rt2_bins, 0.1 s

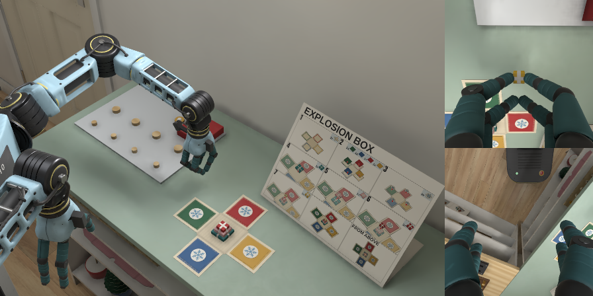R 333 -102 294, 0 0 -100, 0 100 0, 112, tips 19 -66 131, 19 66 131, -19 66 131, -19 -66 131. L 478 380 80, 0 1 -100, 51 86 1, 12, tips 18 14 131, 19 -14 131, -19 -8 129, -19 7 129. Base. Camera 738 -625 1121, -14 72 -68, 98 19 0

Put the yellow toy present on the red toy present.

0 128 128 128 128 128 128 0 128 128 128 128 128 128 128 128 128 128 128 128 138 113 128 128 128 128 255 128 128 128 128 128 128 128 128 128 128 128 128 128 128 128
